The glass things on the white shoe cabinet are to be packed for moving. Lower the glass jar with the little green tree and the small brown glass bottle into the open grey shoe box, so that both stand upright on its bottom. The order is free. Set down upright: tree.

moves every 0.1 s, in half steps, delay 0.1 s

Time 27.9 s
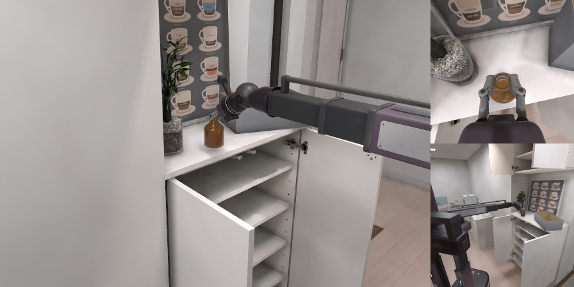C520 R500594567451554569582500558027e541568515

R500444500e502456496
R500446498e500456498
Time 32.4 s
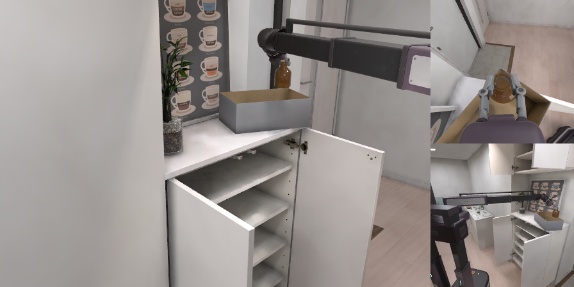C520 R570565656545554571585500447027e558538598

R500546500e500542502
R500556500e502544502
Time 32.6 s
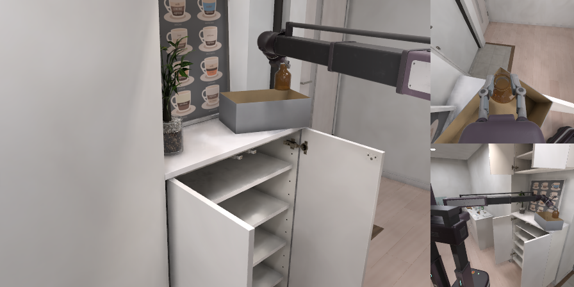C520 R570568656545554571585500447027e558542598

R500556498e501544504
R500550498e500544502
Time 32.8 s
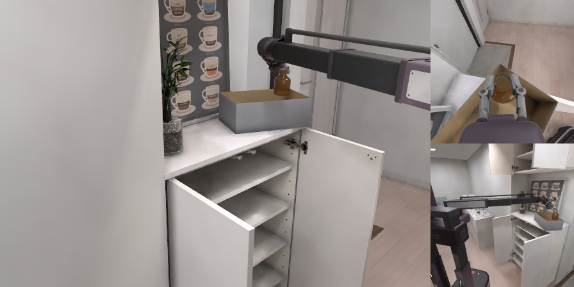C520 R570574656544555571585500447027e558547598

R500548498e498544500
R498550500e498544502
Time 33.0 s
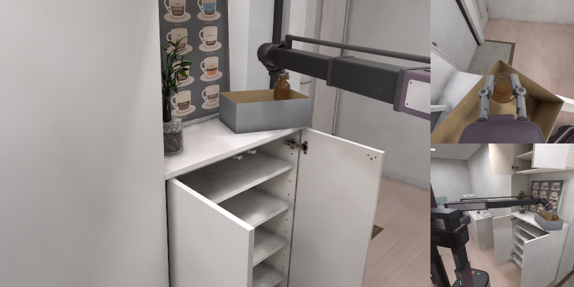C520 R570579656544555571585500447027e558552598

R498550500e498544502
R500550500e500544502
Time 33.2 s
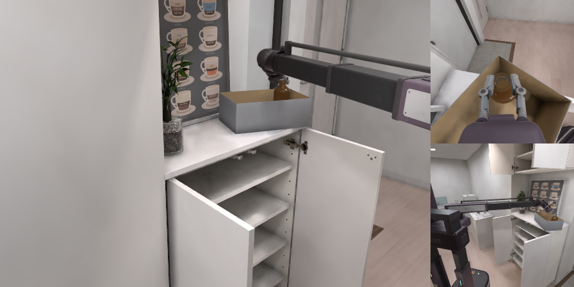C520 R570584656544555571585500447027e558557598

R500550500e500544500
R500548500e500544500
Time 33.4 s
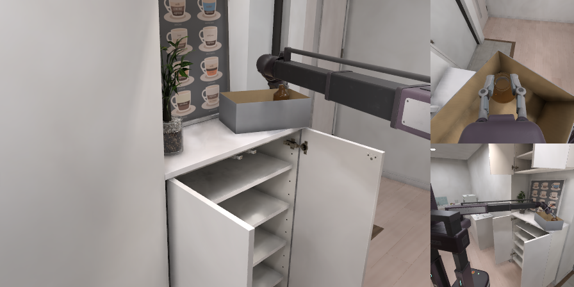C520 R570589656544555570585500447027e558562598

R500542498e498544498
R500530498e499538496
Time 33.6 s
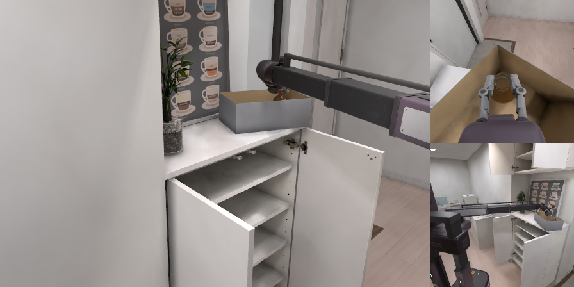C520 R570594656544555571585500447027e558567599

R500514500e498518500
hold
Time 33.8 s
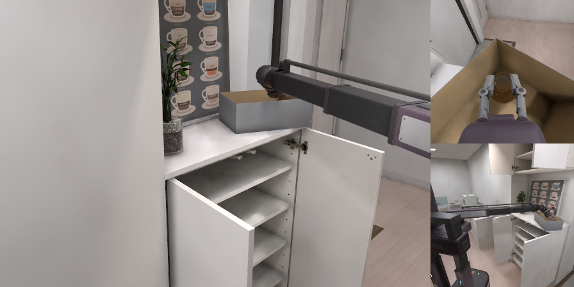C520 R570598656545554571585500447027e558571598

hold
hold
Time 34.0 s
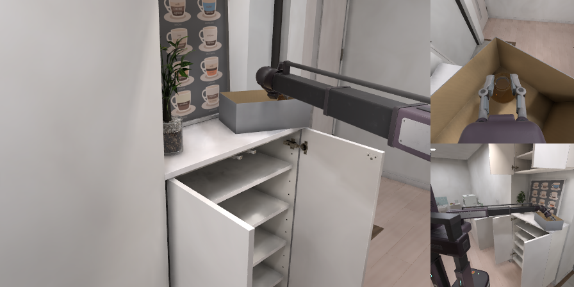C520 R570598656545554571585500447027e557572598

hold
R500502500500500500519
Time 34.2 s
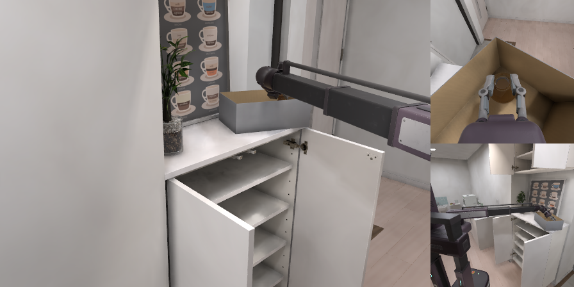C520 R570598656545554571585500447027e557572598

hold
hold
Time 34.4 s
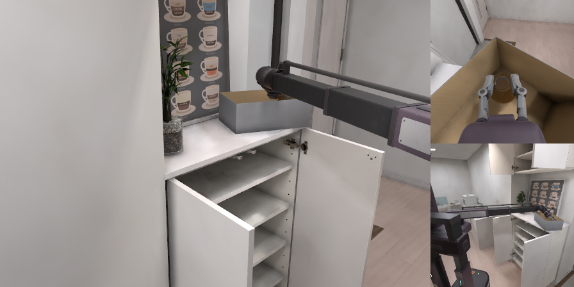C520 R570598656545554571585500447032e558572598

hold
hold
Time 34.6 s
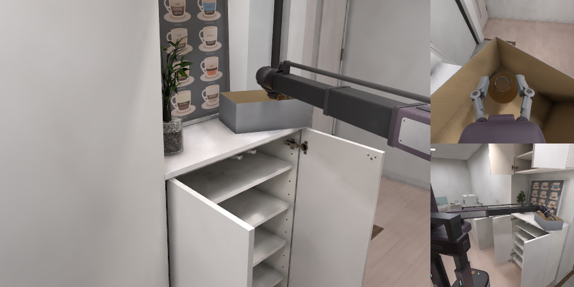C520 R570598656545554571585500447046e558572598

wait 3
R500498500
R500486500e498488500
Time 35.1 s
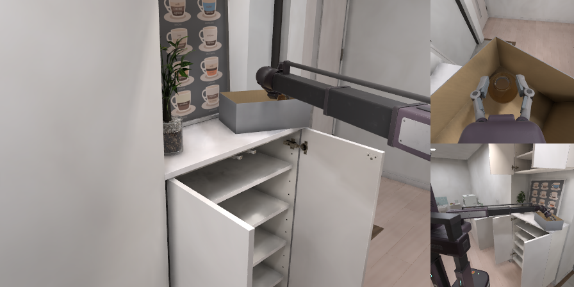C520 R570598656545554571585500447046e558572598

R498470500e498470500
R498454500e498460500
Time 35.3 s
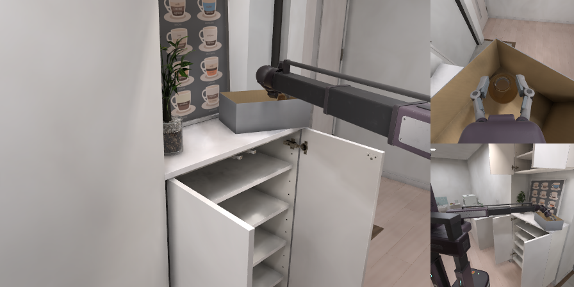C520 R570596656545554571585500447046e558571598

R500446500e498456498
R500444500e498456498
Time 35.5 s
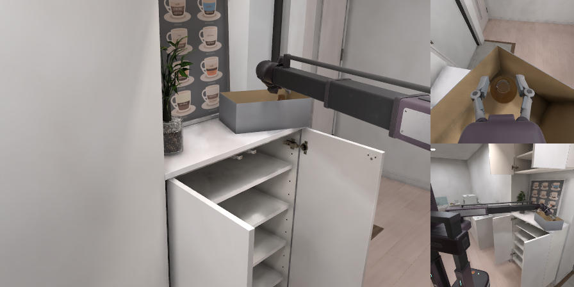C520 R570591656545553572585500447046e557566598

R500446500e498456498
R500452500e500456500
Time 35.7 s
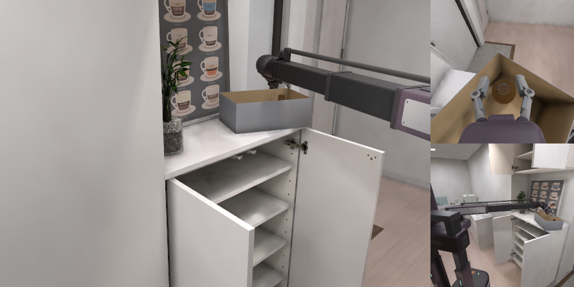C520 R570586656545552572585500447046e557561598

R500466500e501460504
hold
